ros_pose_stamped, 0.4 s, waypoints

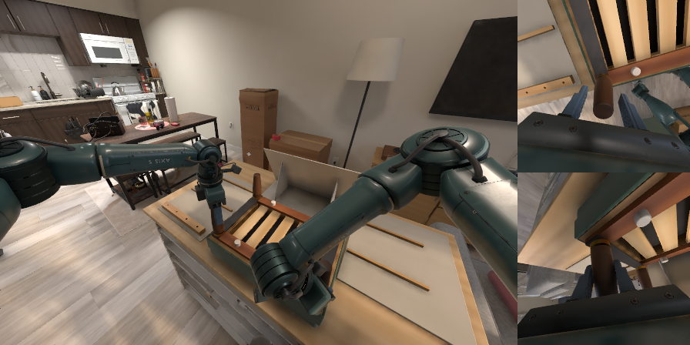R 334 -141 153, 29 -58 -76, 90 45 0, 36. L 519 139 188, 0 1 -100, -90 -44 0, 56. Base. Camera 119 1 582, 86 1 -52, 1 -100 0
right_pose: {position: {x: 0.3341, y: -0.1412, z: 0.1526}, orientation: {x: 0.494, y: 0.798, z: -0.182, w: 0.294}}
right_gripper: {position: 0.0356}
left_pose: {position: {x: 0.5188, y: 0.1387, z: 0.1875}, orientation: {x: -0.850, y: 0.527, z: 0.003, w: 0.002}}
left_gripper: {position: 0.0558}
base: {forward: 0.0000, left: 0.0000, turn_left: 0.000}

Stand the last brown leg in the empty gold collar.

right_pose: {position: {x: 0.3339, y: -0.1417, z: 0.1495}, orientation: {x: 0.494, y: 0.799, z: -0.180, w: 0.292}}
right_gripper: {position: 0.0506}
left_pose: {position: {x: 0.5187, y: 0.1386, z: 0.1513}, orientation: {x: -0.850, y: 0.527, z: 0.002, w: 0.002}}
left_gripper: {position: 0.0448}
